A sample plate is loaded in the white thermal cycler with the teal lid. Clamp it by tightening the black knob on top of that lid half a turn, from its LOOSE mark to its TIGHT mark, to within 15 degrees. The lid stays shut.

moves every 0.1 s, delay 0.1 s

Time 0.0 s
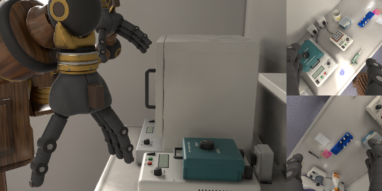C514 R475559373500600500577500564126t500425645i523574647m500574647r477574647e402530409 L485529501549575456420520444126t500576645i523426647m500426647r477426647e464536595

hold
R500501500 L500501500e500502500
R500505500e500506500 L500505500e500506500
R499510500e500513499 L499511500e499511500
R500516500e500517500 L500516500e499516501
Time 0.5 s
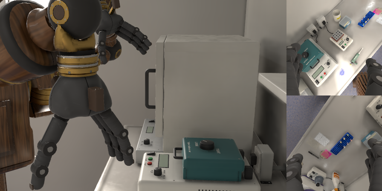C514 R475561373500600500577500564126t500425645i523574647m500574647r477574647e402532408 L485532501549575456420520444126t500576645i523426647m500426647r477426647e464539595

R500521500e501522499 L500520500e506524498
R499525500e503530498 L500525501e521535490
R500525500e502530498 L500526500e520535490
R501522500e501523500 L501522500e504524498
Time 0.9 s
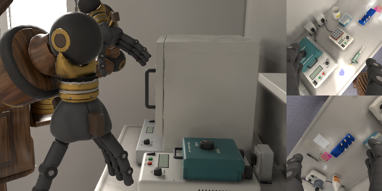C514 R475572373500600500577500564126t500425645i523574647m500574647r477574647e403544408 L485542501549575456419520444126t500576645i523426647m500426647r477426647e471552592

R499521501e500521500 L500521501e503522498
R497520502e500521500 L498520501e502522499
R498520501e500521500 L499520500e499520500
R499521500e500521500 L500521500e500520500
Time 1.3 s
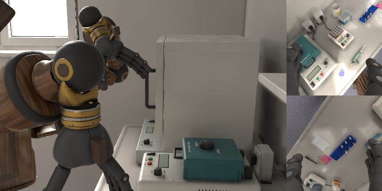C514 R475581373500600500577500564126t500425645i523574647m500574647r477574647e403553408 L485552501549575456420520444126t500576645i523426647m500426647r477426647e471562592

R500521500e500521500 L500521500e501522499
R500520500e500520500 L500519500e494517503
R499519501e500519500 L500519501e495517503
R498520501e500521500 L499521501e501522499
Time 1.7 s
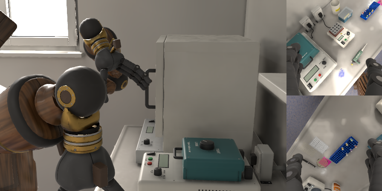C514 R475591373500600500577500564126t500425645i523574647m500574647r477574647e403563408 L485561501549575456420520444126t500576645i523426647m500426647r477426647e470570592

R499522501e500522500 L499522500e502523499
R499522500e500521500 L500521500e498520501
R498520501e500522499 L498520502e499520501
R498520502e500521500 L497520502e504523498
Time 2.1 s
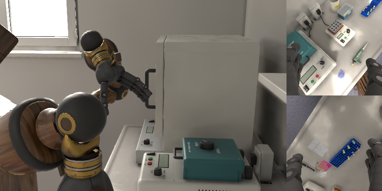C514 R475600372499600500577500564126t500425645i523574647m500574647r477574647e403572408 L485571501549575456419520444126t500576645i523426647m500426647r477426647e470580592

R500520502e497507504 L499520501e501521499
R501518501e499516501 L502518500e487512507
R500513501e500518500 L501513501e475502513
R498507501e499509500 L498506502e484501508
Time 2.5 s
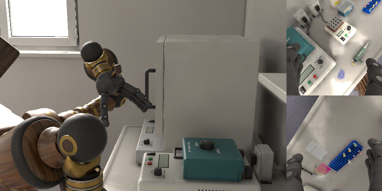C514 R476609373499600501577500564126t500425645i523574647m500574647r477574647e403579409 L486579501549575456420520444126t500576645i523426647m500426647r477426647e465586595

R497499500 L497501501e496501502
R499500498 L499500498e500499500
hold
hold
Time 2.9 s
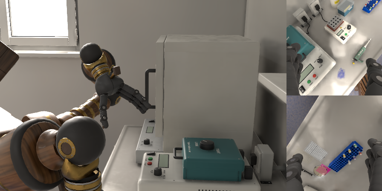C514 R475609373500600500577500564126t500425645i523574647m500574647r477574647e402579409 L485579501549575456420520444126t500576645i523426647m500426647r477426647e463586596

hold
L502500502499497501500t500499500i500501500m500501500r500501500
L506500502499494503500t500493502i500504501m500504501r500504501
L513501502498490505500t500497500i500503500m500503500r500503500
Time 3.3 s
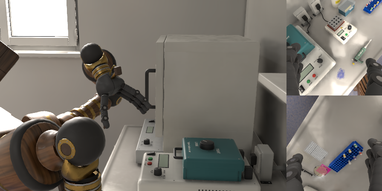C514 R475608373500600500577500564126t500425645i523574647m500574647r477574647e402579409 L486579502549576457422517440126t500574645i523427647m500427647r477427647e464585595

L517502504497485506500t500495502i500503501m500503501r500503501
L518503505497484506500t500485504i500508502m500508502r500508502
R499500500 L519503506498484506500t500497499i500504499m500504499r500504499
L519503506497483507500i500502499m500502499r500502499
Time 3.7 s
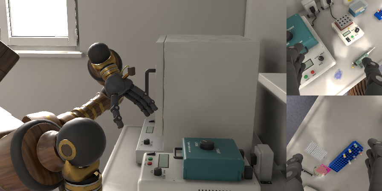C514 R475609373500600500577500564126t500425645i523574647m500574647r477574647e402579409 L495580504551579466436508423112t500564648i523434648m500434648r477434648e467584593

L518503505497483507500t500503497i500501499m500501499r500501499
R500500500 L519503506497484506500t500500498i500503499m500503499r500503499
L519503506497484506500t500498499
L520503506497483506500t500496500i500504500m500504500r500504500
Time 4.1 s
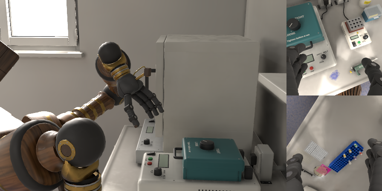C514 R475609373500600500577500564126t500425645i523574647m500574647r477574647e402579409 L503582506549583475457498410111t500566645i523437647m500437647r477437647e470583591

L519503506497483505500t500496500i500505500m500505500r500505500
L518503506496483505500i500505500m500505500r500505500
L519504507496484505500t500493500i500505500m500505500r500505500
L520504507497484505500t500497500i500505500m500505500r500505500
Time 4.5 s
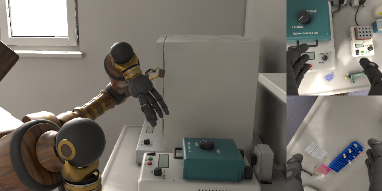C514 R475609373500600500577500564126t500425645i523574647m500574647r477574647e402579409 L512584509547586482482490402101t500561645i523442647m500442647r477442647e473583588

L520504507497483505500t500494500i500505500m500505500r500505500
L518504507496483504500t500497500i500505500m500505500r500505500
L518504507496483504500t500494500i500505500m500505500r500505500
L520505507496483504500i500501500m500501500r500501500
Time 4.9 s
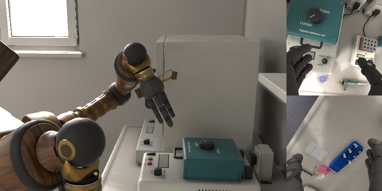C514 R475609373500600500577500564126t500425645i523574647m500574647r477574647e402579409 L520586512544589489509484402091t500556645i523448647m500448647r477448647e474582586

L520505508496483503500t500493500i500505500m500505500r500505500
L518505508496483503500t500499500i500504500m500504500r500504500
L518505508496483503500t500494500i500505500m500505500r500505500
L519505508495483503500t500497500i500505500m500505500r500505500
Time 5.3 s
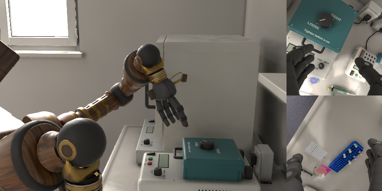C514 R475609373500600500577500564126t500425645i523574647m500574647r477574647e402579409 L529588516541591495536479409082t500552645i523453646m500453646r477453646e477582584

L519506508495483503500t500496500
L519507508496483503500t500497500i500503500m500503500r500503500
L519506508496483502500t500496500
L518505509495483502500
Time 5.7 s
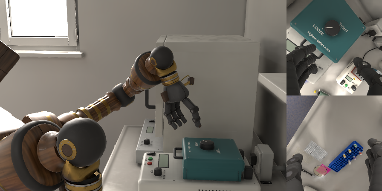C514 R475609373500600500577500564126t500425645i523574647m500574647r477574647e403580408 L538591520538593499559475423074t500548645i523456646m500456646r477456646e478582583

L517506509495483502500t500499500i500501500m500501500r500501500
Re499496501 L518507509496483501500t500494500i500505500m500505500r500505500
L518507509496483501500t500499500i500501500m500501500r500501500
L517506509495483501500t500493499i500504500m500504500r500504500
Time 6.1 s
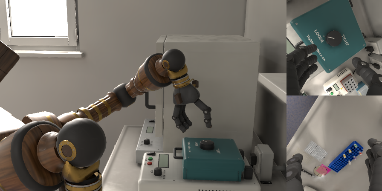C514 R475609373500600500577500564126t500425645i523574647m500574647r477574647e402580409 L546594524535594502578472443068t500544645i523459647m500459647r477459647e480582581

L516506509495484501500t500500499i500498500m500498500r500498500
L514507508496486501500t500501500
L512506506496487501500
L508504504497491500500
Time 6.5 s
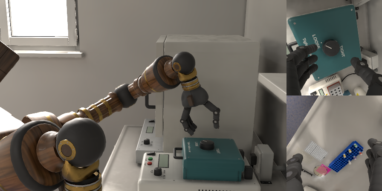C514 R475609373500600500577500564126t500425645i523574647m500574647r477574647e402580408 L552597527532595502589471465069t500544645i523458647m500458647r477458647e481583580

L504502503499494500500
L502500502
hold
hold
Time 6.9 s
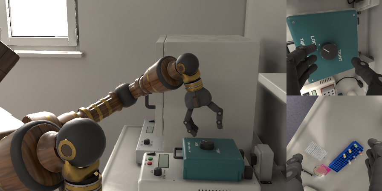C514 R475609373500600500577500564126t500425645i523574647m500574647r477574647e402580408 L554598528532595503591470470070t500545645i523457647m500457647r477457647e481582580

hold
L500503500499500503500
L500506500499500506500
L502510500499500510500
L502513500499500512500
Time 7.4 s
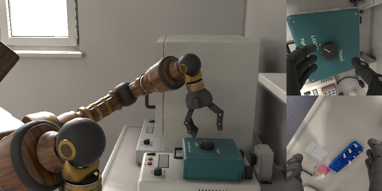C514 R475609373500600500577500564126t500425645i523574647m500574647r477574647e402580408 L554600528526597502592476470070t500545645i523457647m500457647r477457647e481578578

L502515499499500513500
L503517499499500514500
L503517499499500511500
L501515500499500508500t500496500i500504500m500504500r500504500
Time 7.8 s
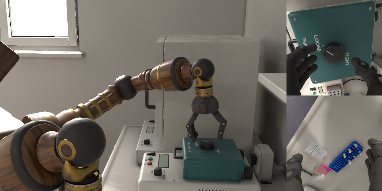C514 R475609373500600500577500564126t500425645i523574647m500574647r477574647e402580408 L555607528506600501595495470070t500545645i523457647m500457647r477457647e483572572

L500511501t500488500i500512500m500512500r500512500
L500507501i500512500m500512500r500512500
L499503500500500500500t500488500i500512500m500512500r500512500
R500499500 Lt500488500i500512500m500512500r500512500
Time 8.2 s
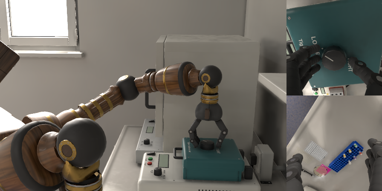C514 R475609373500600500577500564126t500425645i523574647m500574647r477574647e403581408 L555612528500600500595500470051t500536645i523467647m500467647r477467647e484573571

Lt500488500i500512500m500501500r500512500
L500500500t500494498i500501499m500503499r500501499
Lt500483494i500503498m500510497r500503498
L499500500500501500500t500473489i500508496m500518495r500507496
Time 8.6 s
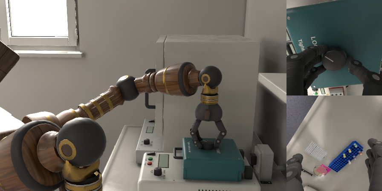C514 R475609373500600500577500564126t500425645i523574647m500574647r477574647e402580409 L555612527500600500595500470045t500531646i523476646m500468647r477477646e484573571

L499499500500506500500t500471488i500510497m500519495r500510497
L498499501500513500500t500470488i500513497m500523494r500511497
L498499501500525500500m500524494r500509498
L498499501500536500500i500512497
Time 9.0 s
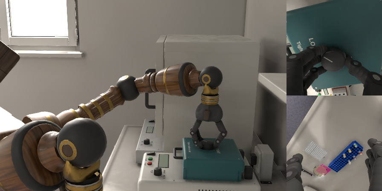C514 R475609373500600500577500564126t500425645i523574647m500574647r477574647e402580409 L555612527500600500590500457043t500529644i523478645m500469647r477480645e484573571

L498499501500542500500
L498499501500545500500
L499499501500546500500
L499499501499546500500
